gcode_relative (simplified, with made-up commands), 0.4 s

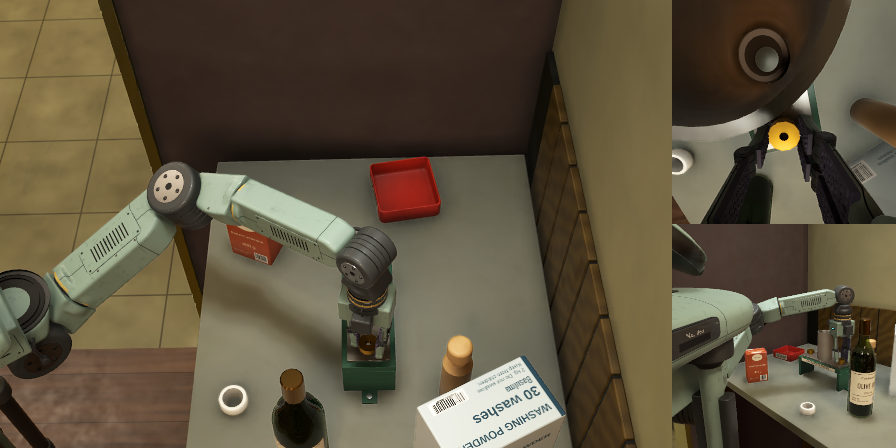R 703 -330 128, 0 0 -100, 68 -74 0, 31. Base. Camera 300 -946 1442, 30 52 -80, 84 -55 -4

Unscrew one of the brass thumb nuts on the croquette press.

G91 G1 X0.7 Y-0.6 Z0.1 A0.0 B0.0 C41.8 S1.5
